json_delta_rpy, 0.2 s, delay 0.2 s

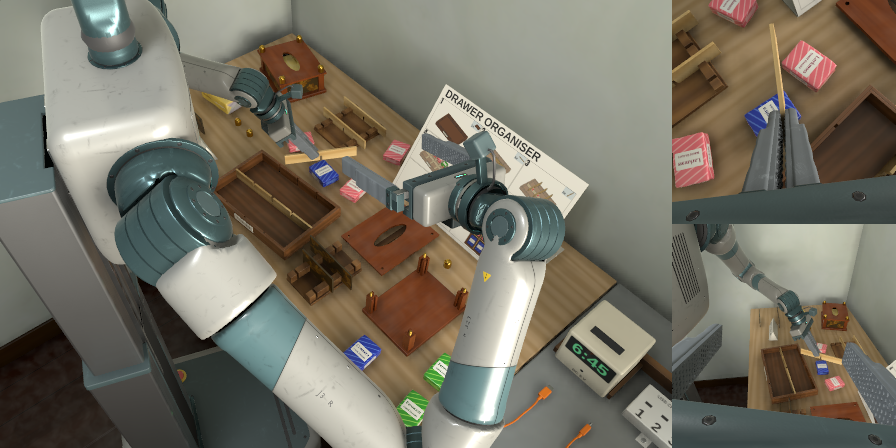R 387 -153 581, -22 91 -34, 97 19 -14, 128. L 411 345 116, 52 -8 -85, -17 -99 -1, 4. Base. Camera 108 -726 1205, 20 59 -78, 95 -32 0

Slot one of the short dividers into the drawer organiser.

{"right": {"position": {"x": 0.0, "y": -0.5, "z": 0.0}}, "left": {"position": {"x": -24.0, "y": -26.1, "z": -7.8}, "rotation": {"roll": 0.0, "pitch": -0.4, "yaw": 8.0}, "grip": 0.00}}
